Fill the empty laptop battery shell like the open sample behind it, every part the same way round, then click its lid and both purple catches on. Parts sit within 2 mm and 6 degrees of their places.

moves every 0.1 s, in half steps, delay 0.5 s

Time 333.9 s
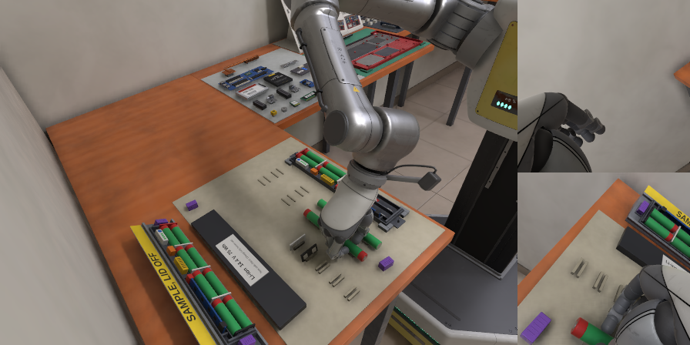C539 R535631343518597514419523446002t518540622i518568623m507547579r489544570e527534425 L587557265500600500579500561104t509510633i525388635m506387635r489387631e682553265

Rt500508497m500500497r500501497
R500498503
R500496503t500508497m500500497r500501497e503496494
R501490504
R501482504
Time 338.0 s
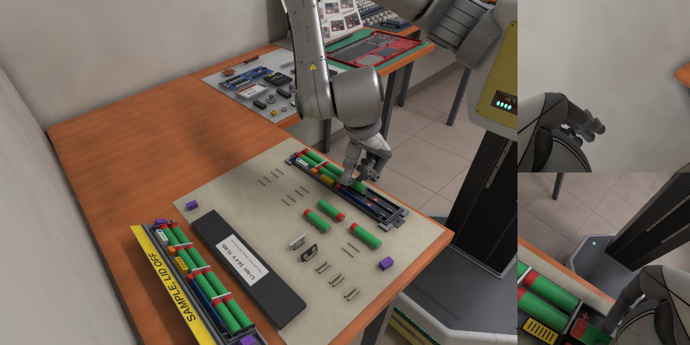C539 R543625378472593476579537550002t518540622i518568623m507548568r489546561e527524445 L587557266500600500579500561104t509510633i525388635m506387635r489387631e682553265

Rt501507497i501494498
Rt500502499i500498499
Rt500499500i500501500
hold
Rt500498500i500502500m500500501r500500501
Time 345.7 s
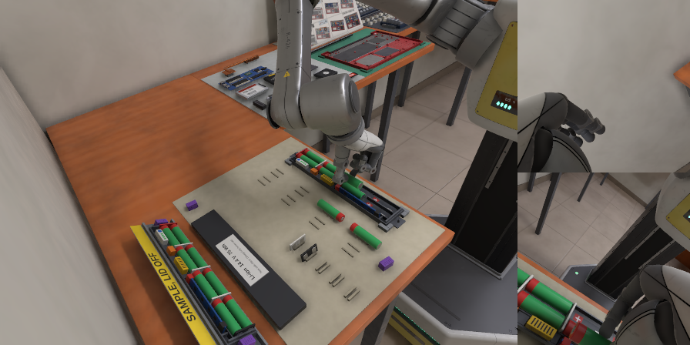C539 R540618376490599492582513555004t517536622i519563624m507548568r489546561e527526440 L587557266500600500579500561104t509510633i525388635m506387635r489387631e682553265

Rt500509497
Rt500509497
Rt500509497
R501508499501500501500t500509497
R503518497506498503500t500509497
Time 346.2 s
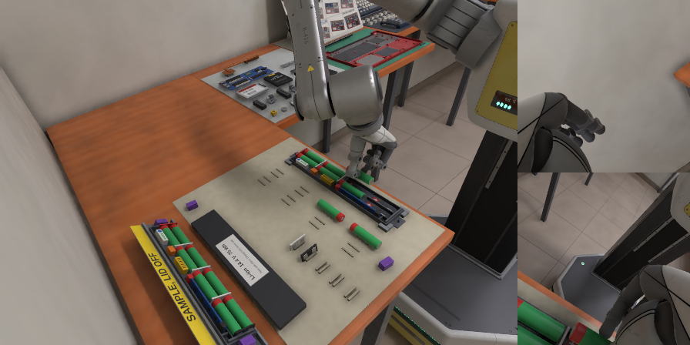C539 R548623383481597485581524553004t517536622i519563624m507549568r489547560e527524446 L587557266500600500579500561104t509510633i525388635m506387635r489387631e682553265

R501520499506498503500t500509497
R500516500t500509497
R500512503t500509497
R501510504t500509497
R500506506t500509497e500500494
R498504504t500509497
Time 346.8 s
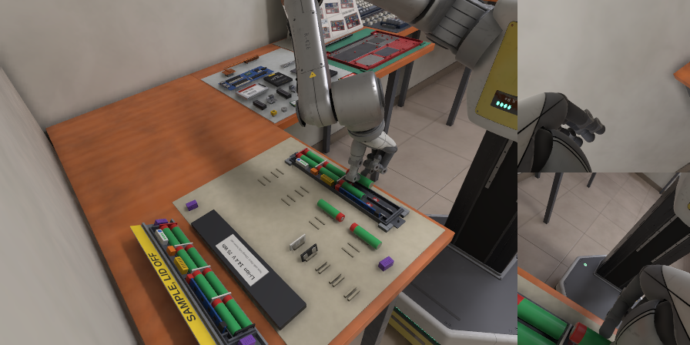C539 R548625383481597486581524554004t517536622i519564624m507549568r489547560e527525443 L587557266500600500579500561104t509510633i525388635m506387635r489387631e682553265

R500500503t500509497
Rt500507498i501494497
Rt500502499i500498499
Rt500499500i500501500
hold
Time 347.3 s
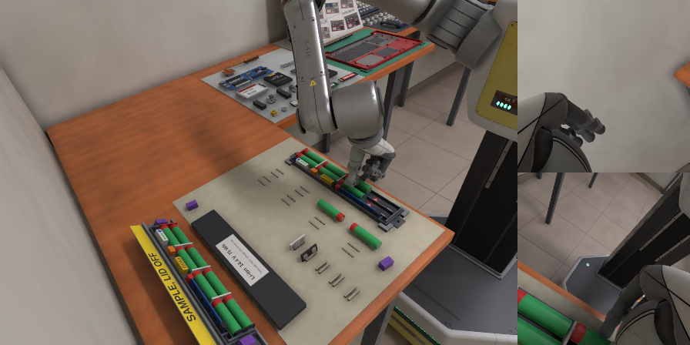C539 R548629383480597487580524555004t517536622i519564624m507549568r489547560e527526441 L587557266500600500579500561104t509510633i525388635m506387635r489387631e682553265

Rt500498500i500502500
Rt499496500i499505500m500499505r500498504
Ri499505500m500498508r500497507
Rm500499509r500498508
Rm500500507r500499506
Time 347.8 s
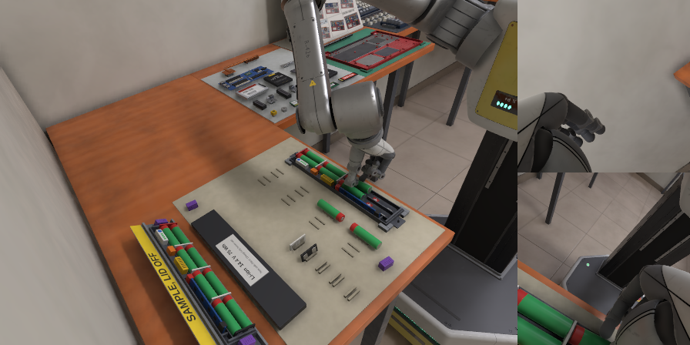C539 R547629383480597487580524555005t517536622i519564623m507549568r489547560e527526441 L587557266500600500579500561104t509510633i525388635m506387635r489387631e682553265

Rm500500505r500499504
Rr500499503
hold
hold
R501486504
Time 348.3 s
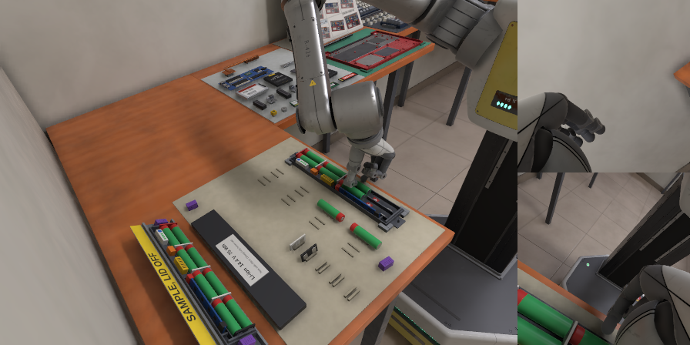C539 R547629383480597487580524555011t517532622i518569624m507547576r489544567e527526441 L587557266500600500579500561104t509510633i525388635m506387635r489387631e682553265

R500472503t500502500i500498500
R494462497500490500500t500501500i500499500
R482460486500478500500t500504499i500496499r500500499
R465464470501458499500t500502500i500498500r500500501
R447470456501442499500i500499500
R435480446501426499500t500504499i500496499m500500499r500501500
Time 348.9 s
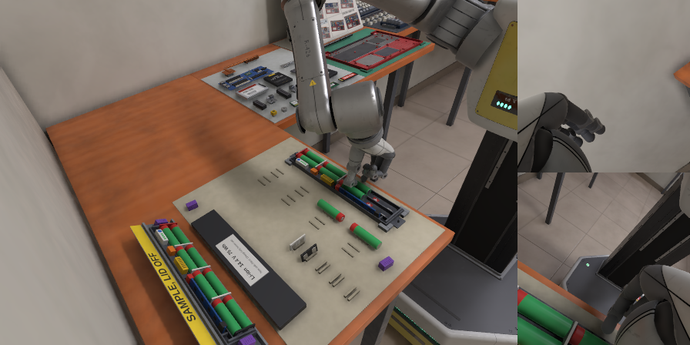C539 R547628383480597487580524555011t517531622i518570624m507547580r489543571e527526441 L587557265500600500579500561104t509510633i525388635m506387635r489387631e682553265

R429488440501418499500t500501500i500499500m500500501r500501500e508514431
R427494437501416499500t500502499i500498499e511516425
R428496436503414500500t500505499i501496498m500500499r500500498e512518430
R427500434503414500500t500500501i500499500m499500500r500499500e512522435
R427504437501416501500t500499501i500501501e510524440
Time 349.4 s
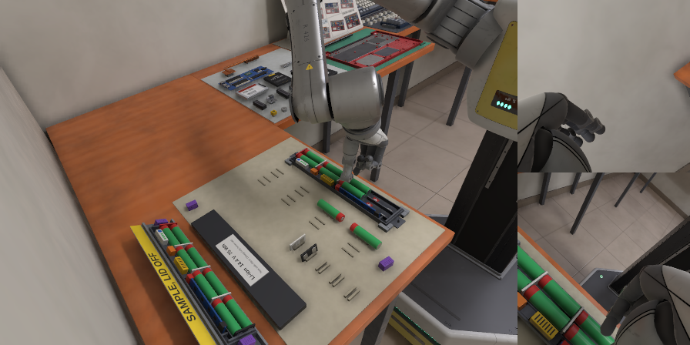C539 R542619379484597484567523571007t517534622i518567624m507547580r489543571e528524438 L587557266500600500579500561104t509510633i525388635m506387635r489387631e682553265

R436508444501426501500r500500501
R450508456501440504500
R463506468501456504500
R475504482500472503500
R488504492499486501500
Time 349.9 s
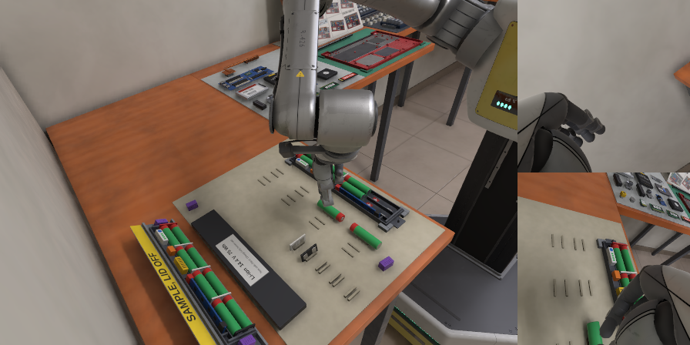C539 R524617362502598480502520598001t518538621i519564622m507547579r489544570e531528422 L587557265500600500579500561104t509510633i525388635m506387635r489387631e682553265

hold
hold
hold
R501516499499500501500
R500532494
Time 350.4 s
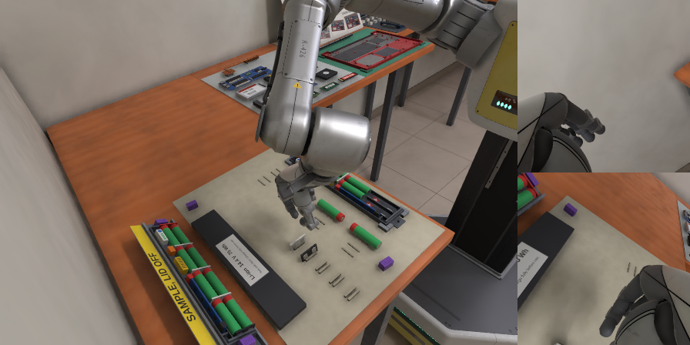C539 R511619350512598486450518585004t517536622i519566624m506547580r489544571e532532414 L587557265500600500579500561104t509510633i525388635m506387635r489387631e682553265

R500542492
R500538492
R500530494
R500520497
R501512501
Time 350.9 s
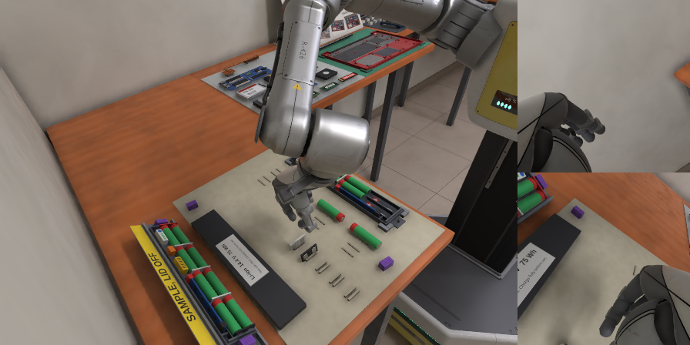C539 R510620349511598486448518584004t517536622i519566624m506547580r489544571e532532413 L587557265500600500579500561104t509510633i525388635m506387635r489387631e682553265

R500506503
hold
hold
Rt501502500i500498500
Rt501505500i500495500
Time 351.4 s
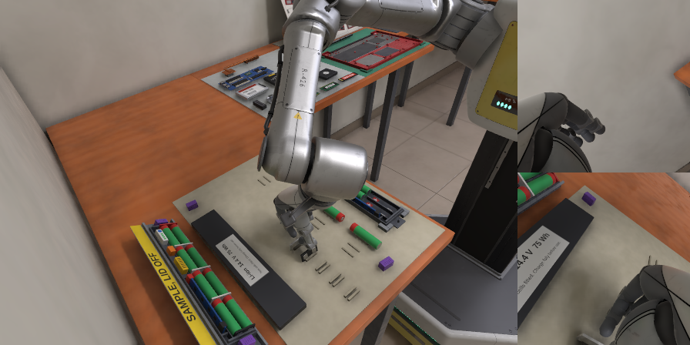C539 R510629347511598485448518584004t517536622i519566624m506547580r489544571e531538410 L587557265500600500579500561104t509510633i525388635m506387635r489387631e682553265

Rt501505500
Rt501505500i500495500
Rt501505500i501495500m500501501
Rt501505500i501495500
Ri500497500
Rt500503499i500496498m500500499
